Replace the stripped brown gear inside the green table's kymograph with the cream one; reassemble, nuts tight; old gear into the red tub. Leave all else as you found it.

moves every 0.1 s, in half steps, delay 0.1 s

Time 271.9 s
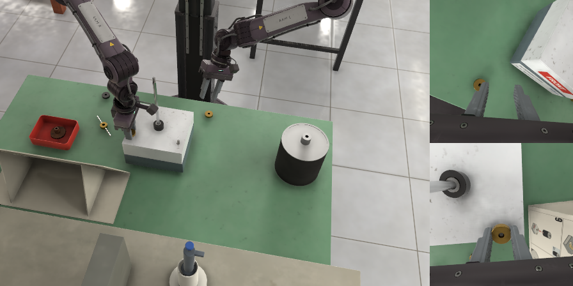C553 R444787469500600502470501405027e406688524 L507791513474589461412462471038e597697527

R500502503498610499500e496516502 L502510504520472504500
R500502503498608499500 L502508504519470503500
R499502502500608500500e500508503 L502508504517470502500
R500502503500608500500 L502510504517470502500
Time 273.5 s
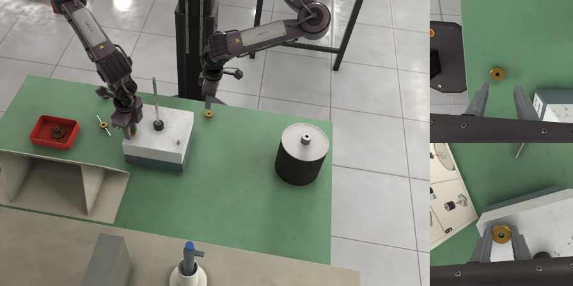C553 R444787469500600498547502588027e402698528 L508802516495600494482493402038e582707517

R499502502498608499500e511502494 L500524503510472495500
R499502502500610500500e511490494 L500528503508476497500
R499502502500610500500e511498496 L499530504
R499502502498608499500e511500494 L500526503501496498500
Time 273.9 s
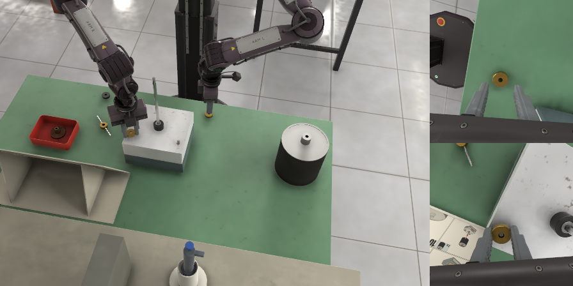C553 R444787469499600499597502524027e403697527 L508808516499600500501500400038e578710516

R499502502498608499500 L500514500
R499502502500602500511e511512499 L499504502
R499502502500564500500
hold
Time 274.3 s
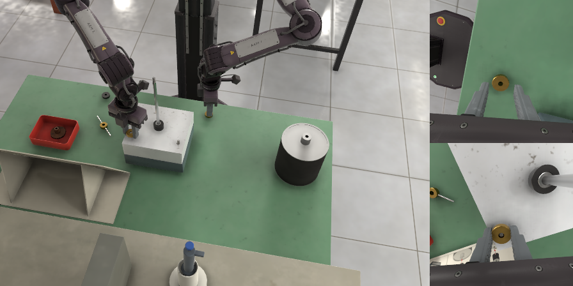C553 R444787469498600500587502451027e404698527 L508811516500600500502500400038e577712516

hold
hold
hold
hold
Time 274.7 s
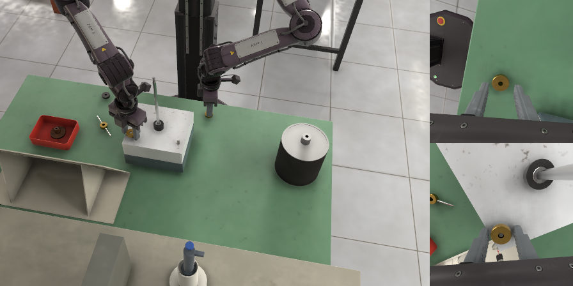C553 R444788469498600500585502447038e404699527 L508811516500600501502501400038e577712516

hold
R499498502498454499500
R499498502500408500500
R497498503500394500500
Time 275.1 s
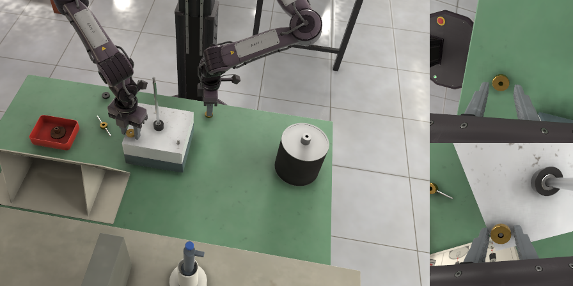C553 R444788469499600499595501470038e404698527 L508811516500600500502500400038e577712516

R500498503500392500500e502476494
R500498503500394500500
R500496503500394500500
R500498503500392500500
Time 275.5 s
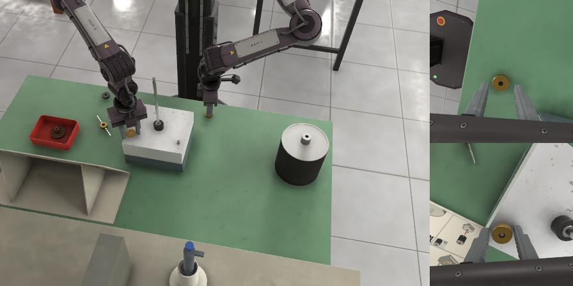C553 R444788469500600499587501550038e403693526 L508811516500600500502500400038e577712516

R500498503500394500500e509476492
R500498503500392500500
R499496502500392500500
R499498504500394500500e514472493
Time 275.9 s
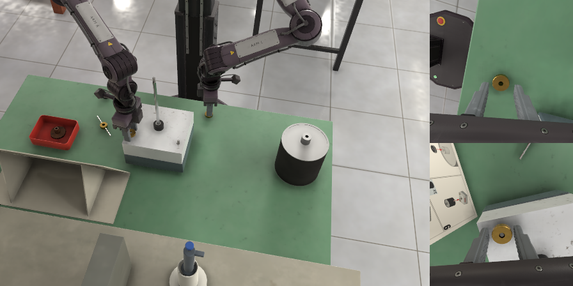C553 R444787469500600499521501598038e404688525 L508811516500600500502500400038e577712516

R499498504500394500500
R500498503500392500500
R500498503498394499500
R497498503497394500500
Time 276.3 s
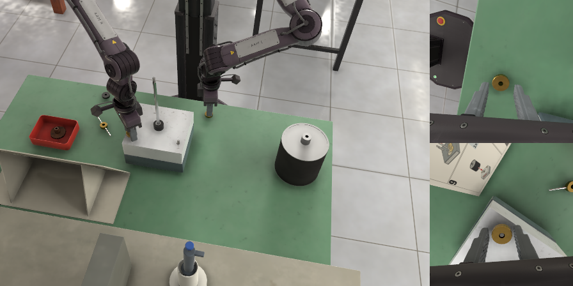C553 R444787469501600500442501582038e406682524 L508811516500600500502500400038e577712516

R497498503499392502500
R500498503500392500500e514490493
R500496503500394500500e505504497
R497498503499394502500e504506498
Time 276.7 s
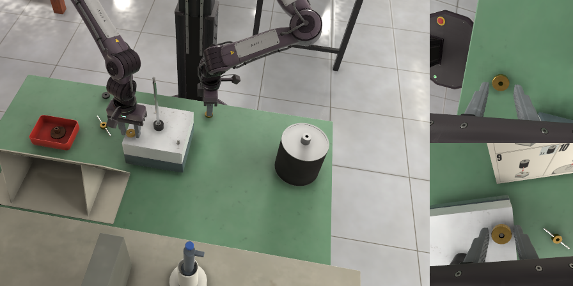C553 R444787469501600500401501512038e409677523 L508811516500600500502500400038e577712516

R497500503499392502500e505504497
R500498503500392500500e505506497
R500498503500394500500e505504497
R499498504500394500500e503504497
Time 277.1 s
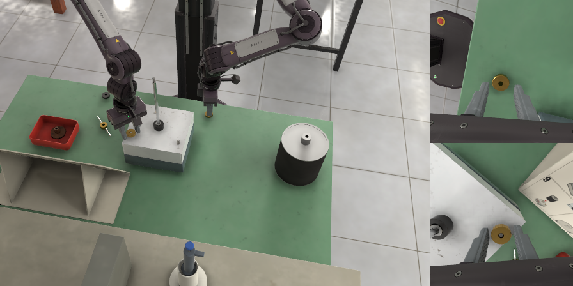C553 R444787469500600500424500435038e409678523 L508811516500600500502500400038e577712516

R499498504500392500500e503504497
R499498502498392499500e504498498
R499498502498400499500e503504500
R500498503500440500500
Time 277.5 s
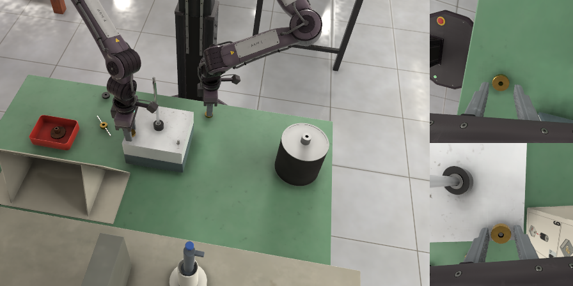C553 R444787469500600500496500400038e409677523 L508811516500600500502500400038e577712516

R499498502500480500500
hold
R499498504500500500478
hold
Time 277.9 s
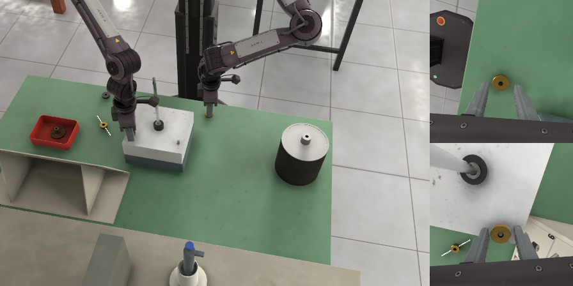C553 R444787469500600500514500401038e409677523 L508811516500600500502500400038e577712516

hold
R499498502
hold
hold
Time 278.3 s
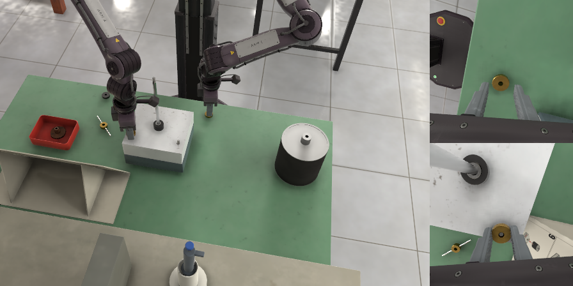C553 R444787469500600500514500401027e409677523 L508811516500600500502500400038e577712516

R499500502500508500500
R499500502500546500500
R499500502500588500500
R499500502500606500500
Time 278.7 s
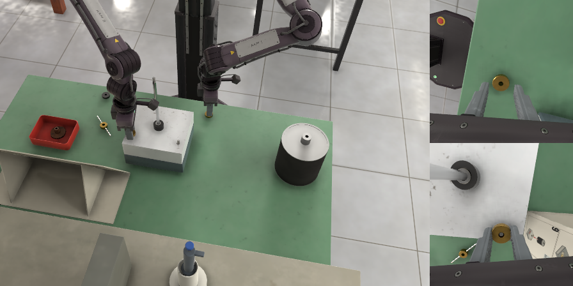C553 R444787469500600500479500402027e407680523 L508811516500600500502500400038e577712516

R499500502500608500500
R499500502500608500500
R499500502500608500500
R499500502500606500500
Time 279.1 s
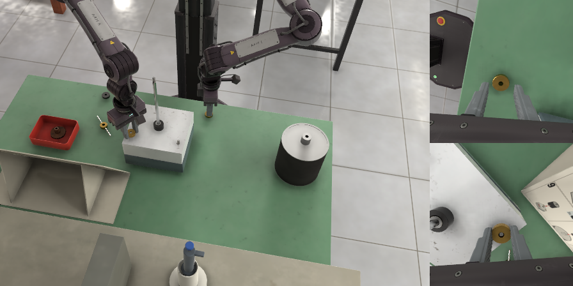C553 R444787469500600500419500441027e405685524 L508811516500600500502500400038e577712516

R499500502500606500500
R499500502500608500500
R499500502500608500500
R499500502500608500500
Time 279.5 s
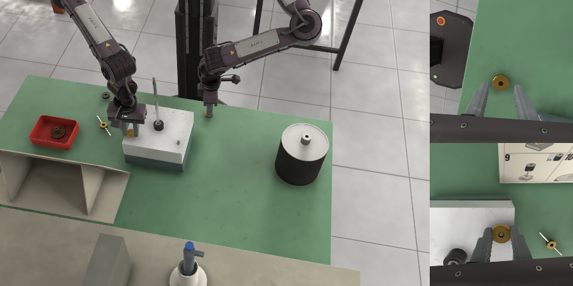C553 R444787469500600500402500520027e404691526 L508811516500600500502500400038e577712516

R499500502500608500500
R499500502498606499500
R499500502498606499500e504504498
R499500502500608500500
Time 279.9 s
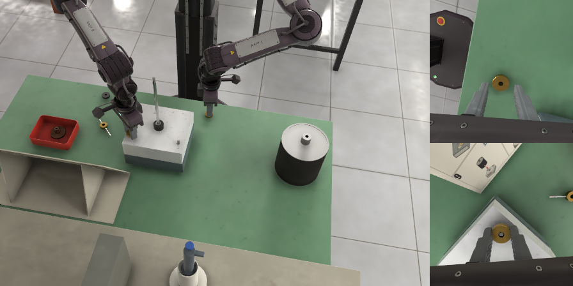C553 R444787469500600500449500586027e403697527 L508811516500600500502500400038e577712516

R499500502500608500500e506500500
R499500502498606499500
R499500502500606500500e506500500
R499500502500608500500
